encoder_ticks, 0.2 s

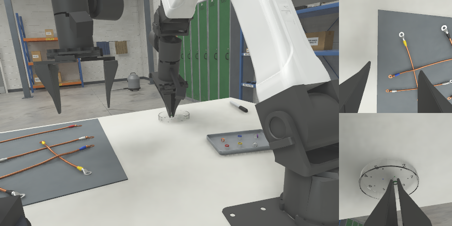R joints 9 29 91 39 91 2, 492 -230 871, 35 4 -93, -13 99 -1, 7. L joints 52 34 62 84 89 57, 270 -35 964, -2 -1 -100, -8 100 -1, 75. Camera -141 -97 1042, 95 -19 -26, -21 -98 -6
2156,2381,3079,2494,3084,2067,7,2642,2437,2751,3007,3061,2693,75

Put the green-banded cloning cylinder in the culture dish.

2156,2383,3078,2494,3084,2067,5,2642,2437,2751,3007,3061,2693,75
